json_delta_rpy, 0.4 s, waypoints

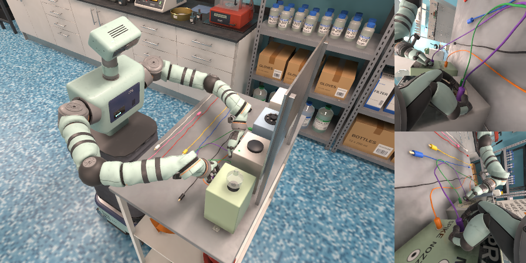R 658 -97 104, 45 7 -89, -16 99 0, 6, tips 18 27 90, 15 53 91, 5 37 53. L 656 93 54, 48 -4 -87, 11 99 1, 6, tips 18 -26 90, 15 -52 92, 5 -38 53. Base. Camera 886 -606 864, -39 62 -68, 84 54 1

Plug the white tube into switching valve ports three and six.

{"right": {"position": {"x": -1.5, "y": 0.5, "z": 1.4}, "grip": 0.14, "thumb": {"thumb_x": -3.0, "thumb_y": -5.7, "thumb_z": 0.0}, "index": {"index_x": -1.0, "index_y": 3.4, "index_z": 0.1}, "middle": {"middle_x": 0.0, "middle_y": -1.0, "middle_z": 5.0}}, "left": {"position": {"x": -1.1, "y": -0.2, "z": 1.9}, "grip": 0.14, "thumb": {"thumb_x": -4.1, "thumb_y": 4.1, "thumb_z": 0.5}, "index": {"index_x": -0.6, "index_y": -4.9, "index_z": 0.1}, "middle": {"middle_x": 0.0, "middle_y": 1.1, "middle_z": 8.8}}, "base": {"forward": -0.2, "left": 0.0, "turn_left": 0.0}}
